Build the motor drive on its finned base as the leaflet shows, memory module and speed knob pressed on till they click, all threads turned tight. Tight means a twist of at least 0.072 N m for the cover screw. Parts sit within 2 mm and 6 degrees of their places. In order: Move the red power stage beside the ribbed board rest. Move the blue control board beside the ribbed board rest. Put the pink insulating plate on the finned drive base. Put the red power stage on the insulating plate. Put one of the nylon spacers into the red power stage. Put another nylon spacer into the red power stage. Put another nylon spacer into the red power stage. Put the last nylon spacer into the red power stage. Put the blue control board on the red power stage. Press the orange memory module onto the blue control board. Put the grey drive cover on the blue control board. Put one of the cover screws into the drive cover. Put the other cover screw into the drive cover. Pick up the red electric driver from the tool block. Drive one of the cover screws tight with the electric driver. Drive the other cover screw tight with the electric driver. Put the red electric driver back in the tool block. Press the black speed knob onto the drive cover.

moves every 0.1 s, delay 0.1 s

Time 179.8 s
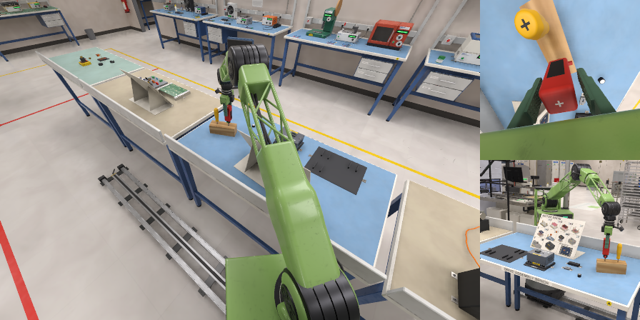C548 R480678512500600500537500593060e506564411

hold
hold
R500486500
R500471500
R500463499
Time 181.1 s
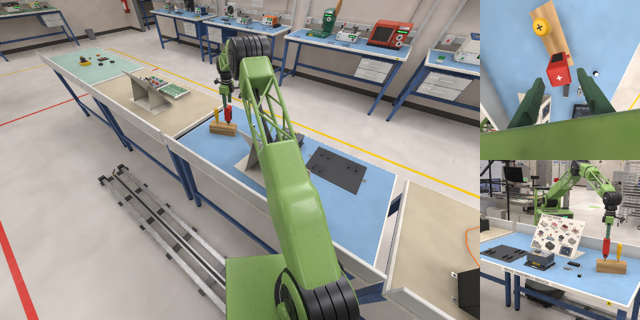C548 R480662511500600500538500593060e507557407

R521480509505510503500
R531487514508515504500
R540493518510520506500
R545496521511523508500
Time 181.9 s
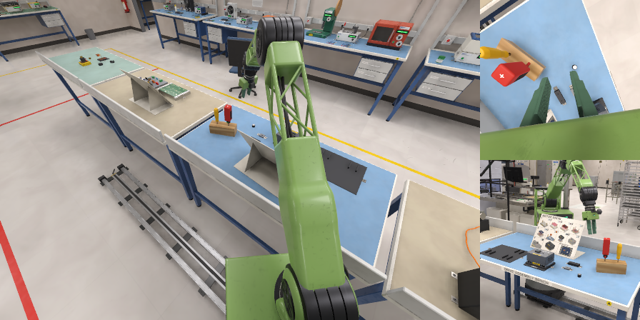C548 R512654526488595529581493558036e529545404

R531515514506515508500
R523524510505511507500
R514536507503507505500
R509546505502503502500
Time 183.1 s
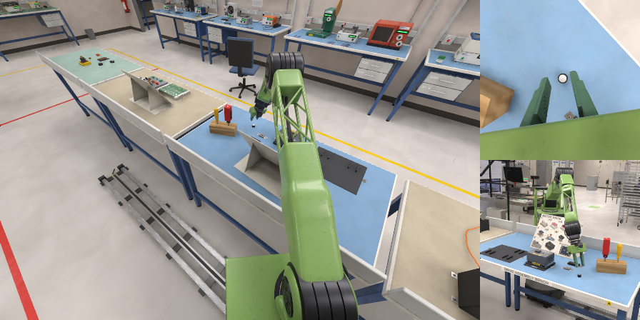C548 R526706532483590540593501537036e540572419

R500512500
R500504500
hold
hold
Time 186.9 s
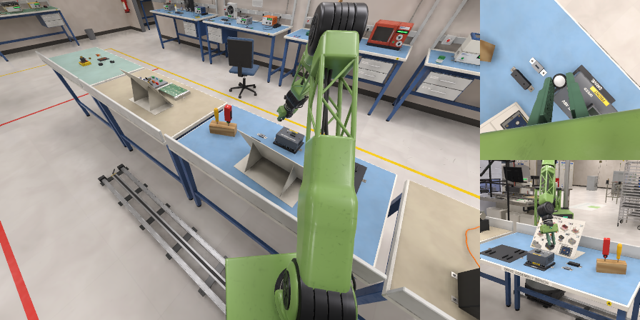C548 R569682496484589542593500536023e566537398

R528515477
R518519484
R509522492
R503522497
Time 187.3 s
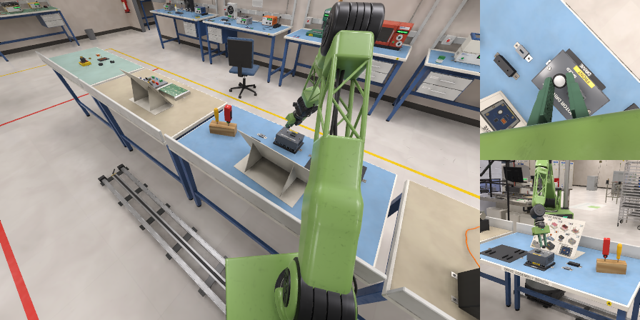C548 R579689487484589542593500536023e575537396

R500513499
R500503500
hold
hold
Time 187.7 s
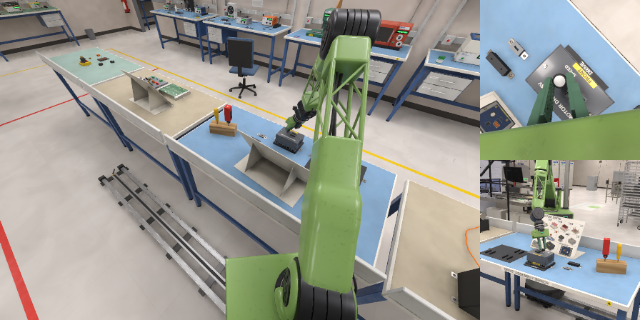C548 R580693487484589542593500536023e576540398

hold
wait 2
R499501500
R499502500
R500504500
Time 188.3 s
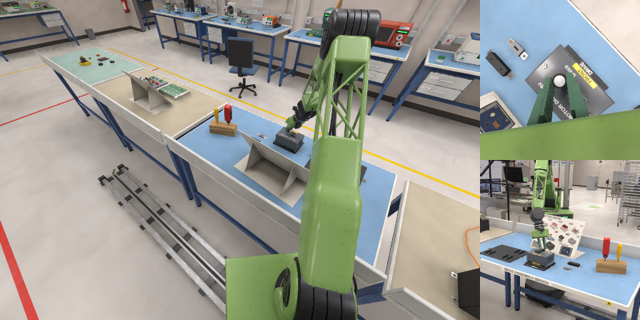C548 R580693487484589542593500536023e576540398

R500505500
R500505500
R500505500
R500505500
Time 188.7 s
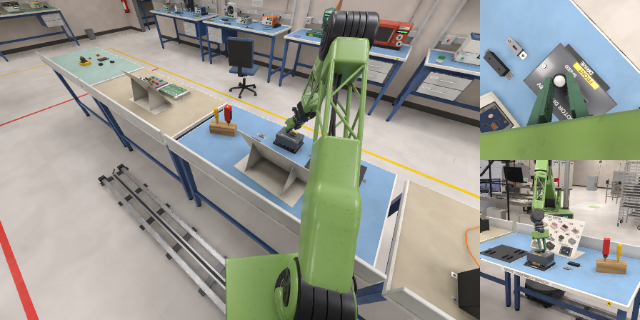C548 R580695487484589542593500536023e576542399

R500506500
R500505500
R500505500
R500506500
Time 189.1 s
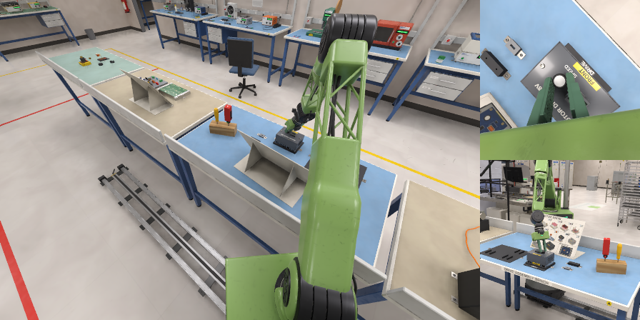C548 R580697487484589542593500536023e577543400

R500507500
hold
hold
R500503499
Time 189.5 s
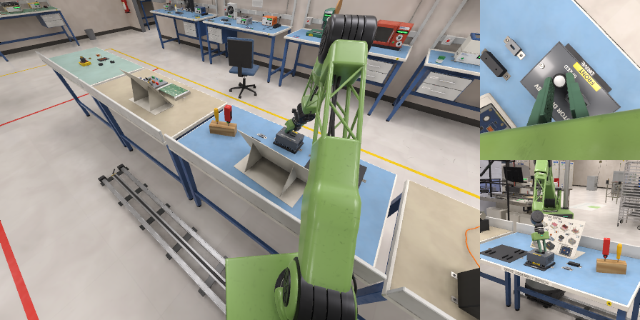C548 R580698487483589542593500536023e577544401

R500500499
hold
hold
R500500500500500500510
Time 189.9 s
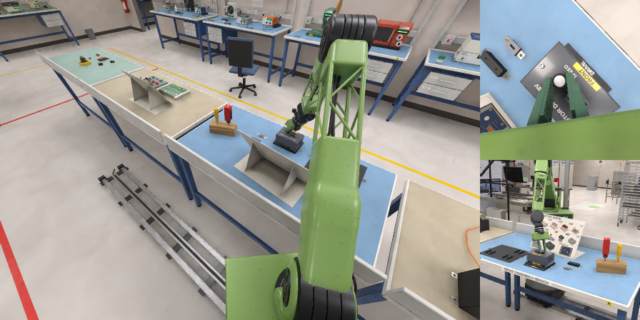C548 R580697487484589542593500536023e577543400

hold
hold
hold
hold
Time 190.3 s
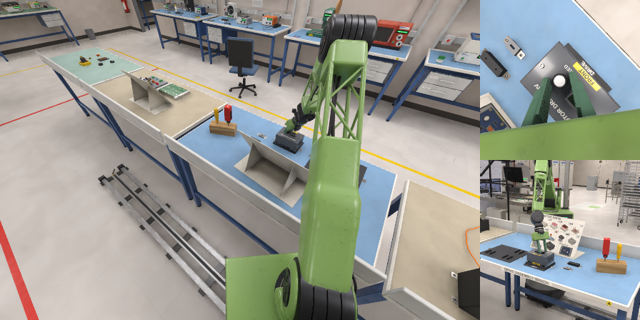C548 R580698487483589542593500536033e577543400

hold
R500483499500500500540
R499465497500500500540
R498458489500500500540
R497461483500500500540
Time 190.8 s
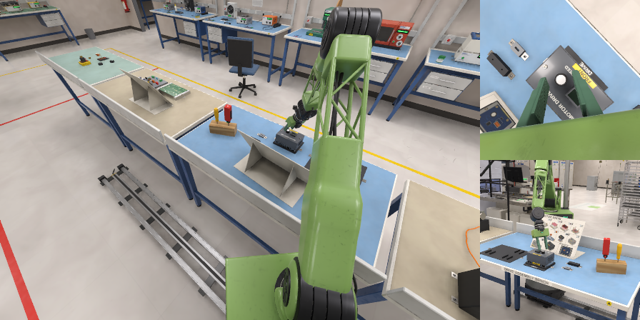C548 R580690487484589542593500536049e576538397

R497463480500500500540
R496464478499500500527
R497472482
R498481488
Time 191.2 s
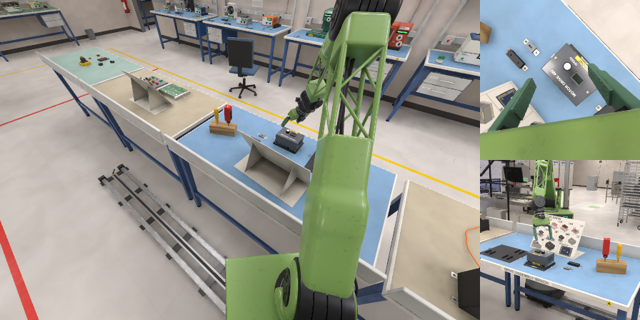C548 R578673478484589542593500536104e573523385

R499491494
R500498498
hold
hold
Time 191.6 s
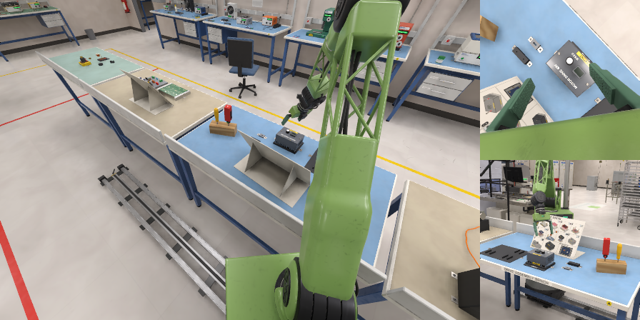C548 R578668475484590541593500536104e573519380

hold
hold
hold
hold
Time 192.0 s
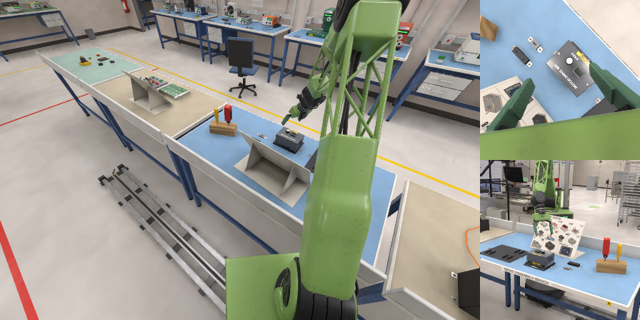C548 R578668475484590541593500536104e573519380

hold
hold
hold
hold
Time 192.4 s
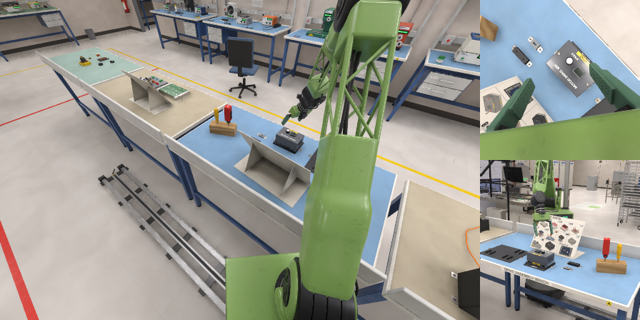C548 R578668475484590541593500536104e573519380

done
